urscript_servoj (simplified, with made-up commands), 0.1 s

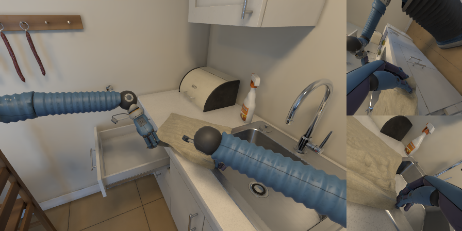R joints 108 41 -95 112 -124 94 -83, 759 -164 931, 8 -4 -100, 89 -45 9, 0, tips 15 38 143, 24 50 144, 6 45 142, -11 42 137. L joints 117 42 -111 90 143 -64 -101, 787 156 924, 25 -19 -95, 60 80 0, 0, tips 13 -38 144, 23 -49 142, 6 -52 142, -10 -52 138. Torso joints 242. Camera 241 -167 1457, 80 31 -51, 36 -93 0
right: servoj([1.8878, 0.7227, -1.6577, 1.9614, -2.1700, 1.6425, -1.4550])
right: rq_move(255)
right: set_thumb([0.015, 0.038, 0.143])
right: set_index([0.024, 0.050, 0.144])
right: set_middle([0.006, 0.045, 0.142])
right: set_ring([-0.011, 0.042, 0.137])
left: servoj([2.0417, 0.7353, -1.9443, 1.5662, 2.4918, -1.1230, -1.7588])
left: rq_move(255)
left: set_thumb([0.013, -0.038, 0.144])
left: set_index([0.023, -0.049, 0.142])
left: set_middle([0.006, -0.052, 0.142])
left: set_ring([-0.010, -0.052, 0.138])
set_torso([0.242])

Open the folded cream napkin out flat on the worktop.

right: servoj([1.8881, 0.7177, -1.6566, 1.9667, -2.1679, 1.6490, -1.4478])
right: rq_move(254)
right: set_thumb([0.015, 0.043, 0.142])
right: set_index([0.022, 0.043, 0.141])
right: set_middle([0.005, 0.044, 0.141])
left: servoj([2.0416, 0.7362, -1.9440, 1.5665, 2.4923, -1.1224, -1.7586])
left: rq_move(191)
left: set_thumb([0.015, -0.016, 0.145])
left: set_index([0.023, -0.067, 0.142])
left: set_middle([0.006, -0.067, 0.142])
left: set_ring([-0.010, -0.062, 0.137])
